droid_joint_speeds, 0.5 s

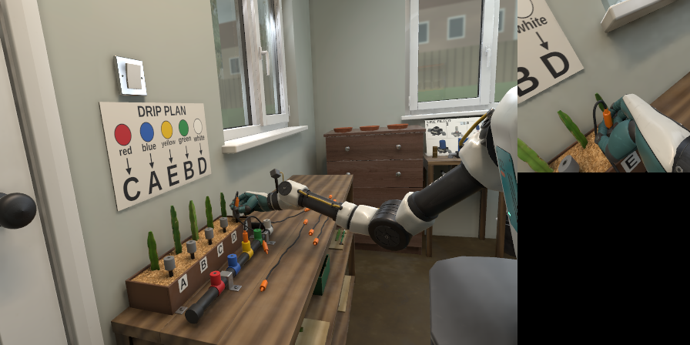R joints 49 23 67 52 -32 36, 773 -350 105, 66 66 -36, 75 -65 17, 0, tips 22 43 104, 19 50 107, 7 45 63, -10 43 56, -22 41 51. Torso joints 188. Base. Camera 206 465 409, 47 -86 -18, -88 -47 -8

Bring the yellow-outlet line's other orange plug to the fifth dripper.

[0.00, -0.01, 0.07, -0.09, -0.01, 0.08, 1.00, 0.002, 0.001, 0.001, 0.000, 0.002, 0.002, 0.000, 0.000, 0.000, 0.000, 0.000, 0.000, 0.000, 0.000, 0.000, 0.000, 0.000, 0.000, -0.002]
